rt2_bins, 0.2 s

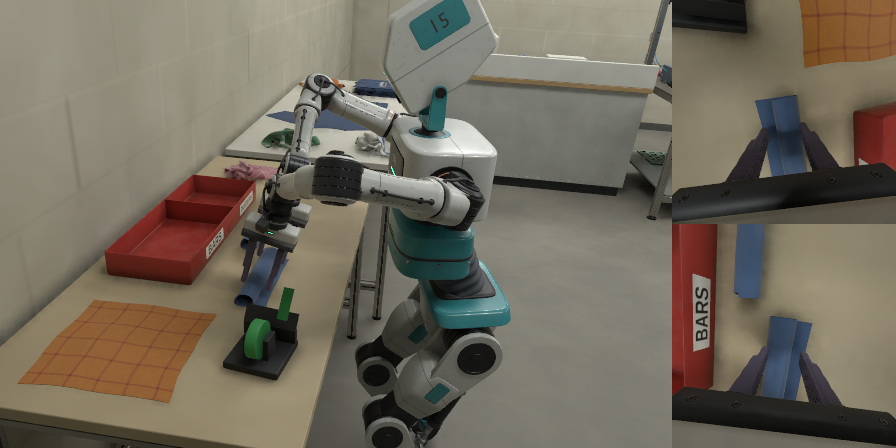R 451 -35 43, 24 -5 -97, -95 20 -25, 54. L 480 102 43, 24 -5 -97, 95 -20 25, 54. Base. Camera 386 1333 770, -7 -91 -42, -100 5 5

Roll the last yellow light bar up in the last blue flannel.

0 122 129 128 133 147 128 147 122 129 129 131 147 128 147 128 128 128
